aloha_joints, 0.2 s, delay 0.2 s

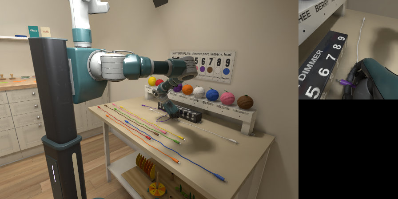R joints 90 41 -122 97 -120 83 11, 560 -262 14, 49 -1 -87, -38 -90 -20, 0, tips 17 36 106, 19 57 108, 6 45 62, -10 43 56, -22 42 51. Torso joints 705. Base. Camera -419 -596 442, 84 47 -29, 49 -87 2
[1.568, 0.711, -2.137, 1.690, -2.100, 1.452, 0.188, 0.00, 0.017, 0.036, 0.106, 0.019, 0.057, 0.108, 0.006, 0.045, 0.062, -0.010, 0.043, 0.056, -0.022, 0.042, 0.051, 0.705, 0.000, 0.000, 0.000]

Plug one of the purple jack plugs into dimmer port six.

[1.568, 0.712, -2.137, 1.691, -2.100, 1.452, 0.190, 0.00, 0.018, 0.040, 0.104, 0.020, 0.053, 0.106, 0.006, 0.045, 0.063, -0.011, 0.043, 0.056, -0.021, 0.042, 0.051, 0.705, 0.000, 0.000, 0.000]
